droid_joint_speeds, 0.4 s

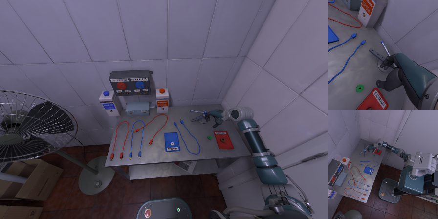R joints 9 42 2 98 52 -71 -16, 525 -343 93, -1 -1 -100, 94 33 -1, 40, tips 14 19 124, 24 74 125, 6 75 125, -10 39 63, -21 39 58. Torso joints 592. Base. Camera 131 -11 680, 67 -5 -74, -8 -100 0

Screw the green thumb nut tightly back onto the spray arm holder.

[-0.33, 0.07, 0.09, -0.05, 0.51, 0.03, -0.90, 0.58, 0.000, 0.000, 0.000, 0.000, 0.000, 0.000, 0.000, 0.000, 0.000, 0.001, 0.003, 0.005, 0.000, 0.000, 0.000, -0.001, 0.000, 0.000, 0.000]
